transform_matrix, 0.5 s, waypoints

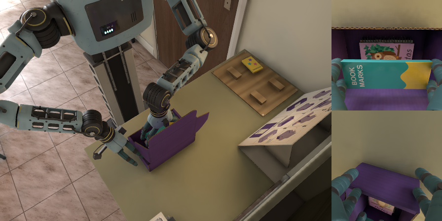R 394 -193 56, 29 31 -91, -94 -8 -33, 88, tips 19 -52 131, 19 52 131, -19 53 131, -19 -52 131. L 408 -54 91, 1 0 -100, 2 100 0, 112, tips 19 73 127, 19 -74 126, -19 -74 126, -19 73 127. Base. Camera 819 -288 938, -47 30 -83, 59 80 -5
right matrix: 0.179 -0.939 0.294 0.394 -0.948 -0.085 0.306 -0.193 -0.263 -0.334 -0.905 0.056; gripper: 0.088; thumb: 0.019 -0.052 0.131; index: 0.019 0.052 0.131; middle: -0.019 0.053 0.131; ring: -0.019 -0.052 0.131
left matrix: -1.000 0.017 0.006 0.408 0.017 1.000 0.002 -0.054 -0.006 0.002 -1.000 0.091; gripper: 0.112; thumb: 0.019 0.073 0.127; index: 0.019 -0.074 0.126; middle: -0.019 -0.074 0.126; ring: -0.019 0.073 0.127
base: 0.000 0.000 0.000

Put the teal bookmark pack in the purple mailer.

right matrix: 0.172 -0.951 0.259 0.392 -0.953 -0.093 0.289 -0.194 -0.251 -0.296 -0.922 0.047; middle: -0.019 0.053 0.132; ring: -0.019 -0.028 0.132
left matrix: -1.000 0.017 0.006 0.414 0.017 1.000 0.001 -0.053 -0.006 0.001 -1.000 0.027; thumb: 0.019 0.067 0.129; index: 0.019 -0.064 0.131; middle: -0.019 -0.062 0.131; ring: -0.019 0.061 0.131
